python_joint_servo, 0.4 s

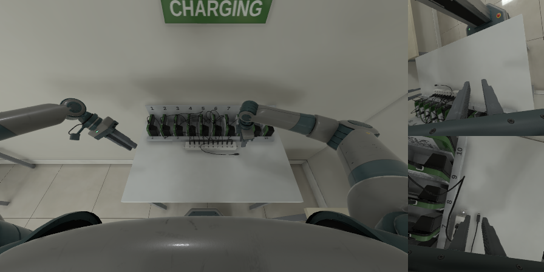R joints 58 39 -81 107 59 -93 -26, 535 -223 128, 1 -14 -99, -100 -6 0, 28. L joints 76 73 -101 105 117 -62 15, 457 353 219, -15 -55 -82, 0 83 -55, 28. Torso joints 911. Base. Head 0 56. Camera 127 1 804, 56 0 -83, 0 -100 0
right.servo_j([1.014, 0.684, -1.419, 1.872, 1.037, -1.622, -0.461])
right.gripper.move(0.028)
left.servo_j([1.332, 1.281, -1.756, 1.836, 2.041, -1.077, 0.266])
left.gripper.move(0.028)
torso.move(0.911)
base.move(0.000, 0.000, 0.000)
head.move(-0.002, 0.977)

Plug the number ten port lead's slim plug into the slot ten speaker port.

right.servo_j([1.060, 0.437, -1.694, 1.698, 0.936, -1.796, -0.304])
left.servo_j([1.331, 1.281, -1.757, 1.837, 2.039, -1.073, 0.267])
torso.move(0.912)
